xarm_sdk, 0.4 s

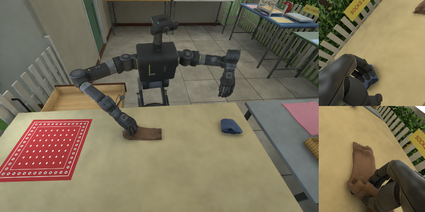R 522 -234 146, 11 14 -98, 61 77 18, 15, tips 14 27 125, 22 58 125, 4 56 125, -13 51 122, -27 52 109. L 442 334 296, 1 0 -100, -91 42 -1, 40, tips 15 -19 124, 21 -74 125, 4 -74 125, -12 -74 122, -28 -77 109. Base. Camera 1059 -189 902, -68 15 -72, 19 98 2
right.set_servo_cartesian([522.5, -233.8, 145.8, 169.8, 0.0, 141.4])
right.set_gripper_position(131)
right.move_thumb(14.5, 27.0, 125.2)
right.move_index(21.5, 57.6, 125.4)
right.move_middle(4.0, 56.1, 125.1)
right.move_ring(-12.8, 51.3, 121.8)
right.move_little(-27.2, 52.4, 109.3)
left.set_servo_cartesian([442.4, 334.1, 296.2, -179.5, 0.1, -115.1])
left.set_gripper_position(353)
left.move_thumb(14.9, -19.3, 124.2)
left.move_index(20.9, -74.4, 124.9)
left.move_middle(3.9, -73.9, 125.0)
left.move_ring(-12.3, -74.2, 121.9)
left.move_little(-27.9, -76.9, 109.2)
base.move(0.0, 0.0, 0.0)

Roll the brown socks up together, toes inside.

right.set_servo_cartesian([526.2, -229.9, 162.8, 187.1, -0.3, 141.0])
right.set_gripper_position(0)
right.move_thumb(14.8, 32.7, 123.7)
right.move_index(21.4, 55.5, 124.8)
right.move_middle(4.2, 54.8, 124.6)
right.move_ring(-12.6, 49.8, 121.2)
right.move_little(-27.1, 52.4, 109.3)
left.set_servo_cartesian([443.2, 334.2, 295.9, -179.5, 0.1, -115.1])
left.set_gripper_position(355)
left.move_thumb(14.7, -19.1, 124.2)
left.move_index(20.9, -74.2, 124.7)
left.move_middle(3.9, -74.1, 124.9)
left.move_ring(-12.4, -73.9, 122.5)
left.move_little(-27.9, -77.0, 109.1)
base.move(0.0, -0.1, 0.0)
